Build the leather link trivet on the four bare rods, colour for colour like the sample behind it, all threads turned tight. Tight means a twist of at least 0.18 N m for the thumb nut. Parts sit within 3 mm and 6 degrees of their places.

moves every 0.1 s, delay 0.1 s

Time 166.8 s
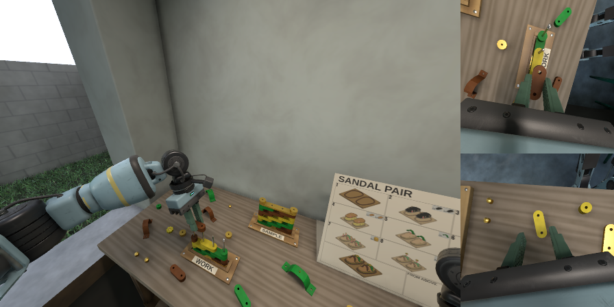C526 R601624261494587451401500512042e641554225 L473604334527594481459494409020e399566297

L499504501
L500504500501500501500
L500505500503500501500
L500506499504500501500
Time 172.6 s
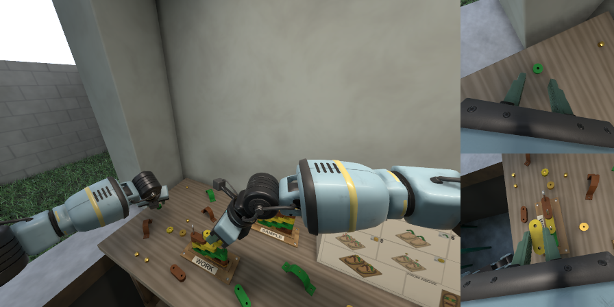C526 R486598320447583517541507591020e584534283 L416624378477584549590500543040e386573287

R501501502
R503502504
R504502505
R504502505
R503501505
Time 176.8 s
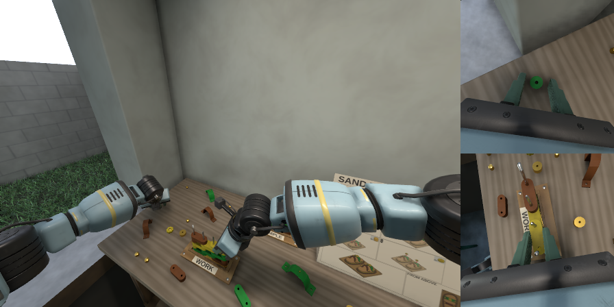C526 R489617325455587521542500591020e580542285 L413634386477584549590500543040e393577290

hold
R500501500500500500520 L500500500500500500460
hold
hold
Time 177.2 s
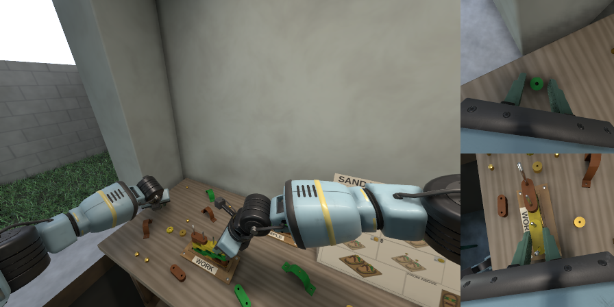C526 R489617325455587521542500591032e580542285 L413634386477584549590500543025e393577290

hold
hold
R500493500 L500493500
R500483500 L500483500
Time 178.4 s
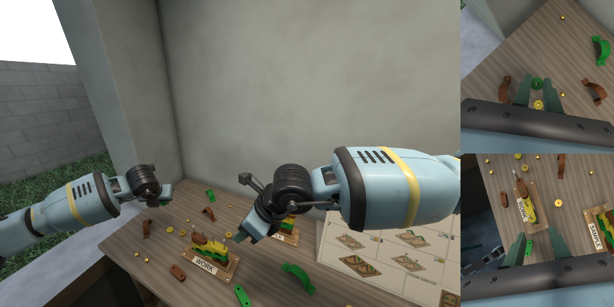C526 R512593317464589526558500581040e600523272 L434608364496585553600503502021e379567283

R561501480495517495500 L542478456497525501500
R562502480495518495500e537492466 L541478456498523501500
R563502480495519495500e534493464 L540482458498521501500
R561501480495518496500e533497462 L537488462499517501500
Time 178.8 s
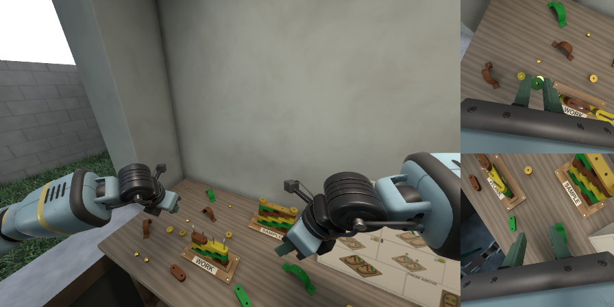C526 R536594310475593528575500566040e612521262 L450600347511586550596505471021e378565282

R561501480495517496500e537512461 L532495467499511501500
R561502480495516496500e536520460 L526501473
R559502482495514497500e532522459 L521503479
R554502483496512498500e527524460 L515506485
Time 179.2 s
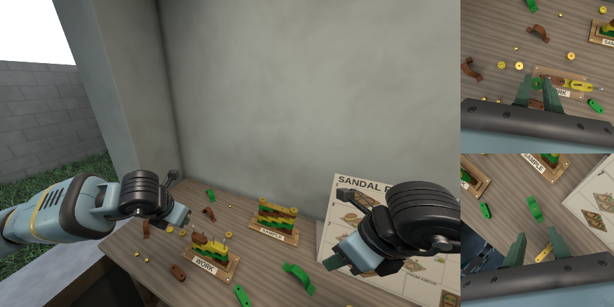C526 R565594301487596526590500543040e632527240 L464598333516587547591506459021e382565286

R545500486497508498500e521522465 L508504492
R538501488e516518468 L503502496
R529501491e511513474
R521500493e507510481
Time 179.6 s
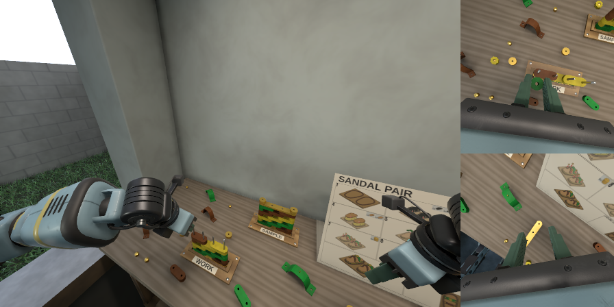C526 R582594295490597524593500537040e639535226 L466599331516587547591505459021e384566287

R512500497e504505489
R505501499e501501496
hold
hold
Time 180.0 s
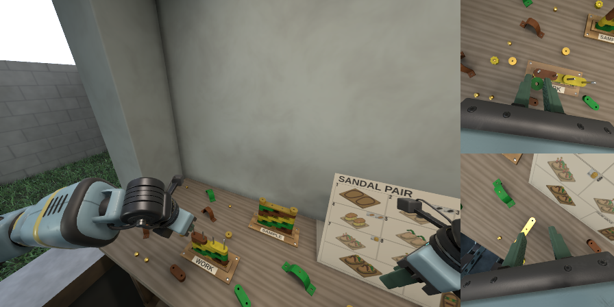C526 R585594294491597524593500537040e640536223 L466599331516587547591505459021e384566287

hold
L501500502
L502500504
L503499505500501499500
L503499505
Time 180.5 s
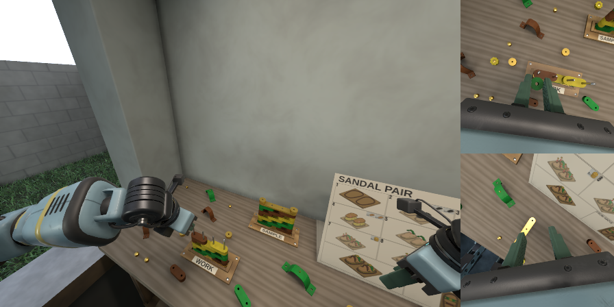C526 R585594294491597524593500537040e640536223 L467599332516587547591505459021e384566287

L502500505501500500500
L502501505
L503501505
L503500505
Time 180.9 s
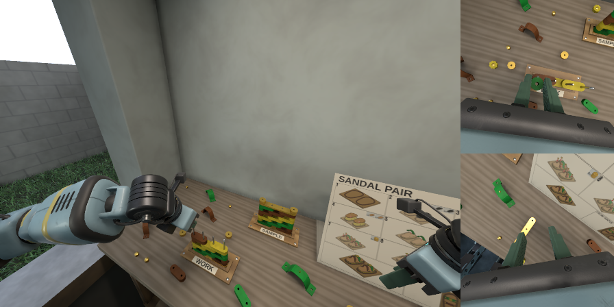C526 R585594294491597524593500537040e640536223 L468599334517586548591505459021e386566288

L503501505
L502502505500500499500
L501503503
L501503502
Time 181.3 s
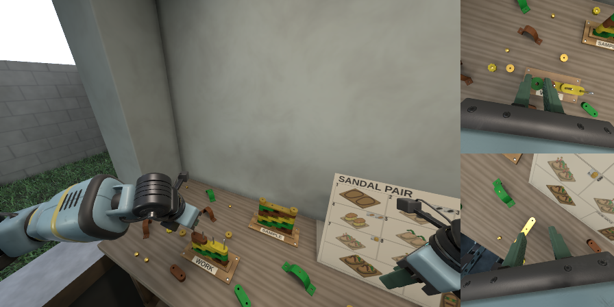C526 R585594294491597524593500537040e640536223 L469600336517586548591505459021e386567289

L501503501
L500504500
L500504499
L500503499
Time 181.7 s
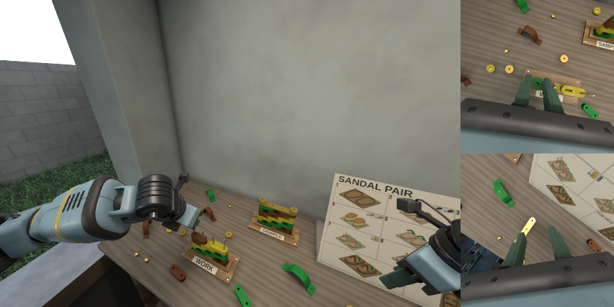C526 R585594294491597524593500537040e640536223 L469602336518586548591504459021e386568289

L501503500
L502504501
L502503501502500500500e500498500
L501502499503500500500
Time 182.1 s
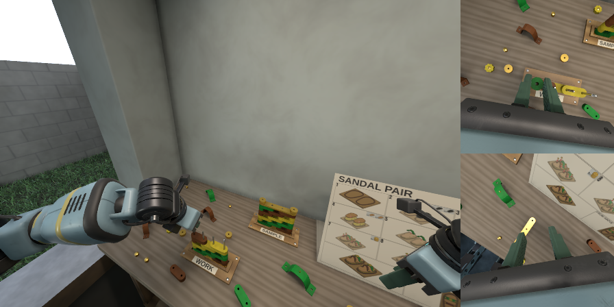C526 R585594294491597524593500537040e640536223 L470603337517586548591505459021e387568289

L501502498503501500500
L501503498503501500500
L500502498504500499500
L500502498504500497500
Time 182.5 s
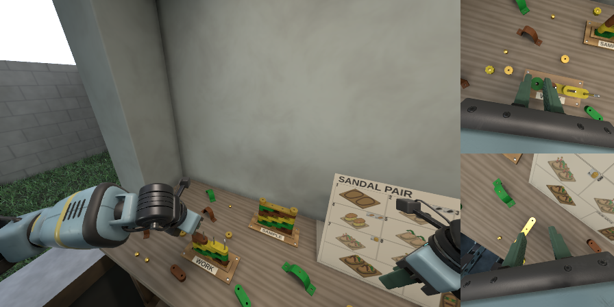C526 R585595294491597524593500537040e640536223 L470604336517584552591507458021e386568288

L500502498502500497500
L500502498502501497500
L500503499500501497500
L500505500498500498500
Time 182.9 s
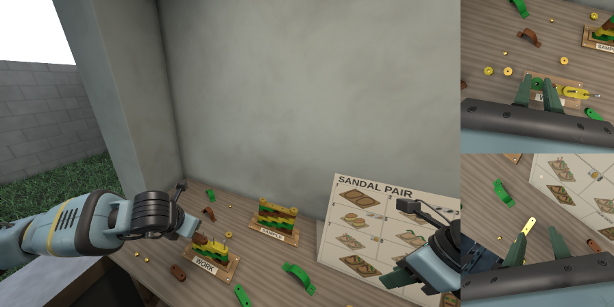C526 R585595294491597524593500537040e640536223 L469605336521580556591505458021e383570285

L500506502496500498500
L500506502496500498500
L499504501497500499500
L499502501
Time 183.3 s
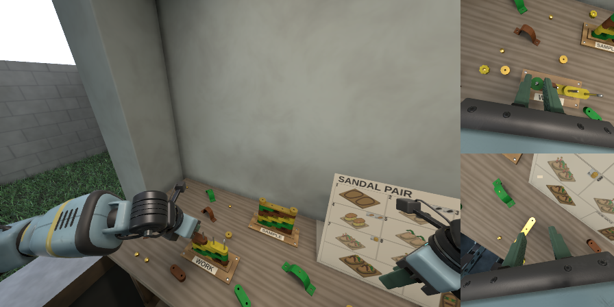C526 R585595294491597524593500537040e640536223 L469607336524582552591500458021e383570285

hold
hold
L500506500499500500500
L500513500
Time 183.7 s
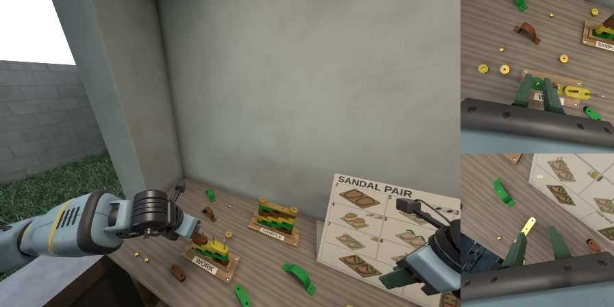C526 R585595294491597524593500537040e640536223 L469608336523583551591500458021e383571285

L500514500
L500509500
L500504500
L500502500
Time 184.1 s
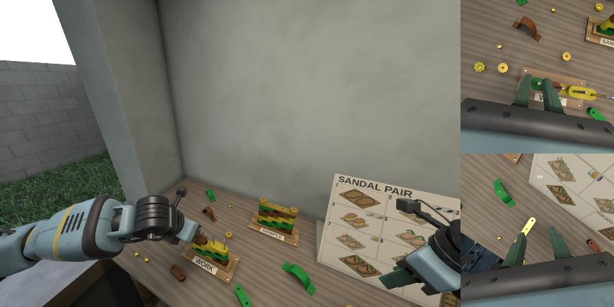C526 R585595294491597524593500537040e640536223 L469612336524583550591500458021e383573284

hold
hold
L500500500500499500510
L500500500500499500508
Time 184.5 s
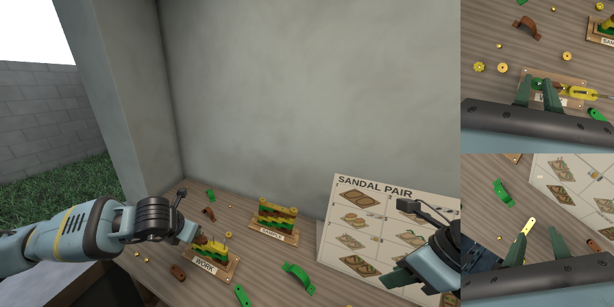C526 R585595294491597524593500537040e640536223 L469613337523583550591500458022e383573285

hold
hold
L500498500
L500491500
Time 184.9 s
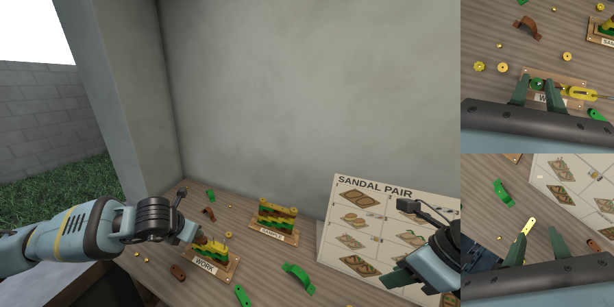C526 R585595294491597524593500537040e640536223 L469613336523583550591500459029e383573285

L500482500
L500471500
L499463501498500501500
L493463502492500504500e505476510
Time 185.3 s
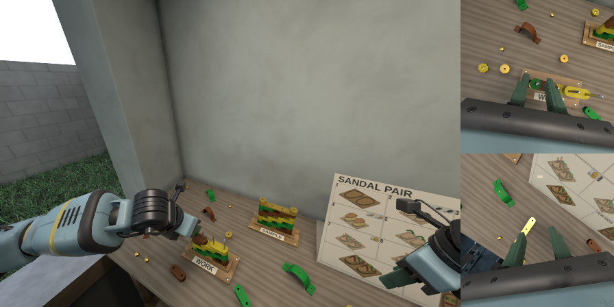C526 R585595294491597524593500537040e640536223 L469603336523583550591500459029e384568286

L486469504485500507500
L481482505481500509500
L477492505481500509500
L475498505488500506500
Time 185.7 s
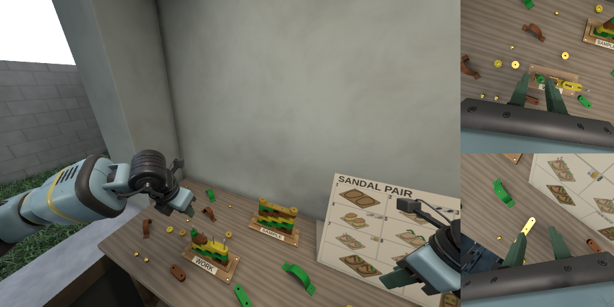C526 R585594294491597524593500537040e640536223 L463592338514594530591500459029e387560291

L475499505
L479500504
L485500503
L492500502
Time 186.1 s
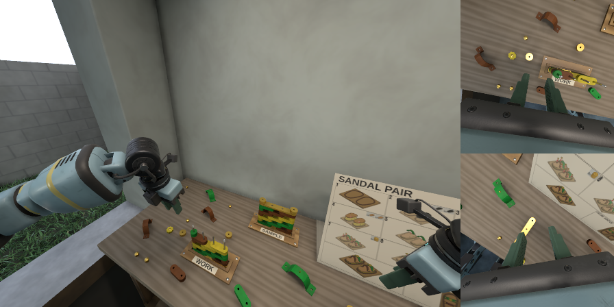C526 R585594294491597524593500537040e640536223 L453592340511597524591500459029e383559288

hold
hold
hold
B496500505
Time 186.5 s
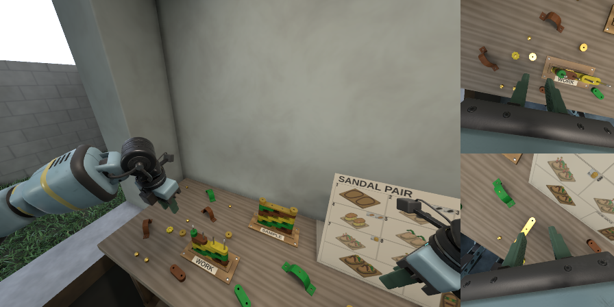C526 R585594294491597524593500537040e640536223 L452592340511597524591500459029e383559287

B486501519
B473501537
B463501551
B457501558
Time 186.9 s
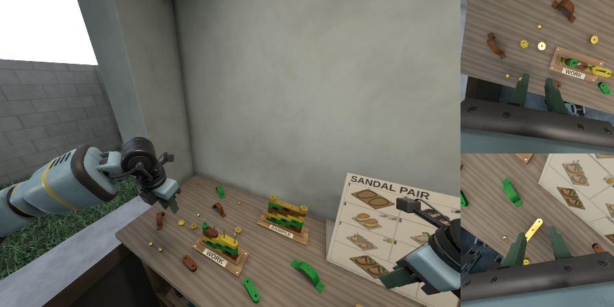C526 R585594294491597523593500537040e640536223 L452592340511597523591500459029e383559287

B458501557
B465501548
B477501532
hold
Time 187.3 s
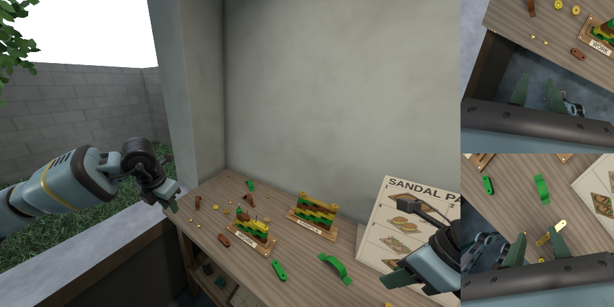C526 R585594295491597524593500537040e641536225 L452591340511596524591500459029e383559288

hold
hold
hold
hold
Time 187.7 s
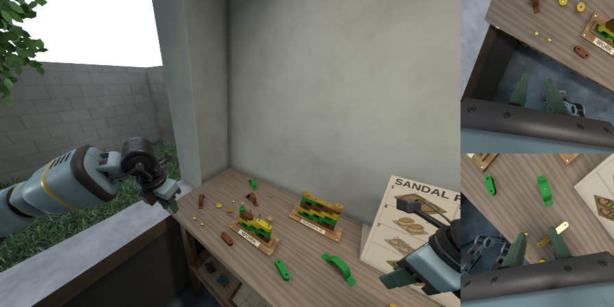C526 R585594294491597524593500537040e640536223 L452592340511597524591500459029e382559287

hold
hold
hold
hold
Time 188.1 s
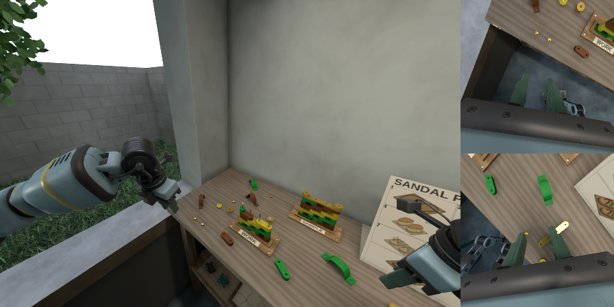C526 R585594294491597524593500537040e640536223 L452592340511597524591500459029e382559287

hold
R501502497500494500500
R501504494501486500500
R502506490501478501500
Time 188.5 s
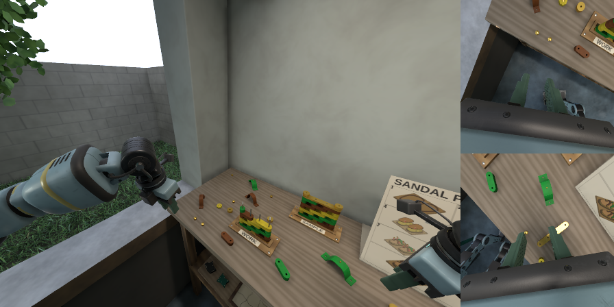C526 R585595293488597523589500546040e641538221 L452592340511597524591500459029e383559287

R502507488501472501500
R503507488501467501500
R502508488501463501500
R502508488501461501500
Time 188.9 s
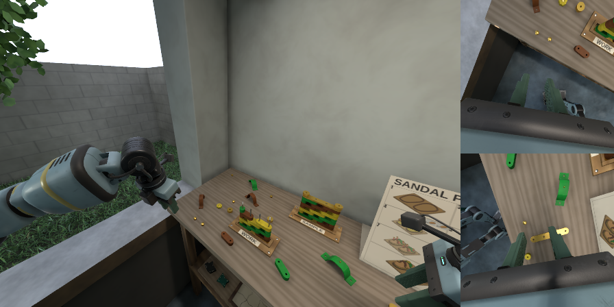C526 R586598288477596516558500582040e643543216 L452592340511597524591500459029e383559287

R502508488501461501500e500502496
R503507488500460501500e500499502
R502506489500460501500e499498506
R501507489500461502500
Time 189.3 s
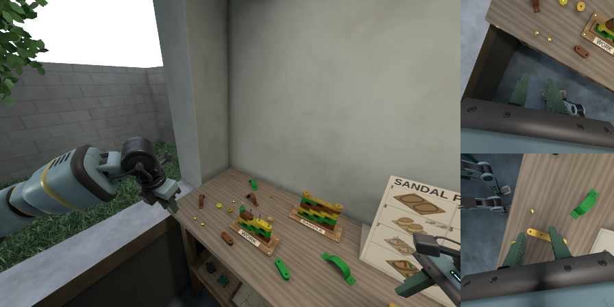C526 R587601283470595501502500600040e643543216 L452592340511597524591500459029e383559287

R502507490500461502500
R502506489499460501500
R502506489499460501500
R502507490499461501500e495494517
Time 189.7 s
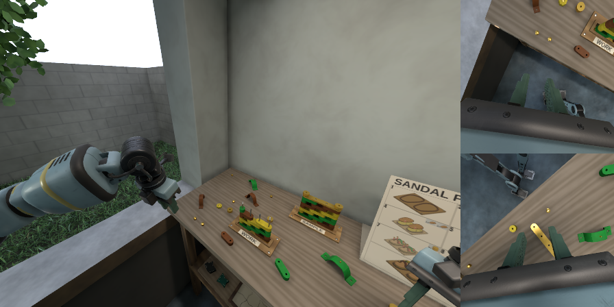C526 R588604278471595484452500588040e642543220 L452591340511597524591500459029e382559287

R502507490499460501500
R502507489499460501500
R502508488498461501500
R502508489498461500500e496498516
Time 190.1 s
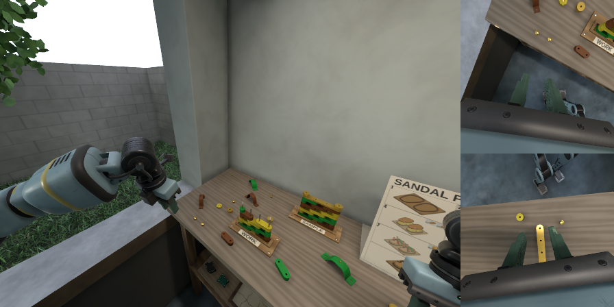C526 R589607273486593468408500540040e640542229 L452592340511597524591500459029e383559287

R502508489498460500500e494496516
R502509488498461500500e495497514
R502510488498462500500e495500511
R502511488499465500500e497501508
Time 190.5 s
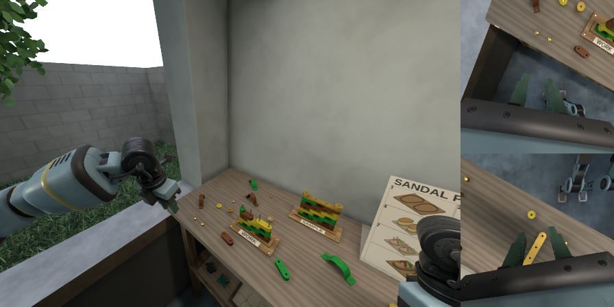C526 R590611268507592463402500482040e637541235 L452592340511597524591500459029e383559287

R502512488499471500500
R503517486499483500500
R504522485499494500500
R503520489
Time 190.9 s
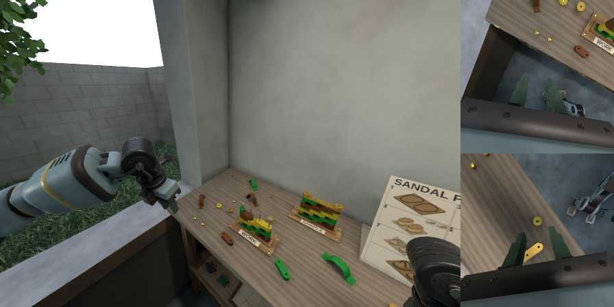C526 R591619263517592465410500456040e638544235 L452592340511597524591500459029e383559287

R502515493
R501508497
hold
hold
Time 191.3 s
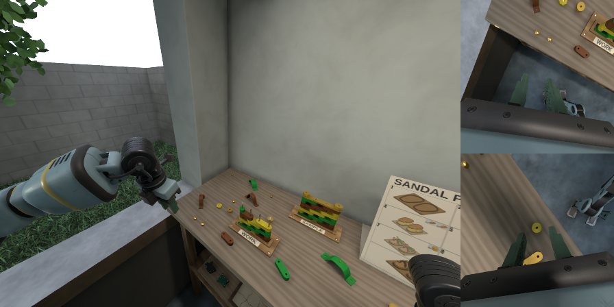C526 R592623261517592465410500456040e638546234 L452592340511597524591500459029e383559287

hold
R501506500
R502512499
R503516497e502513497
R503518495e502514496
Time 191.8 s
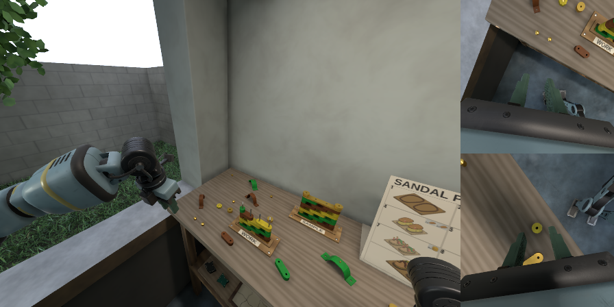C526 R593626261517592465410500456040e639548234 L452592340511597524591500459029e383559287

R503517495501500500500e501509497
R502515495e501504498
R502511496
R501507497
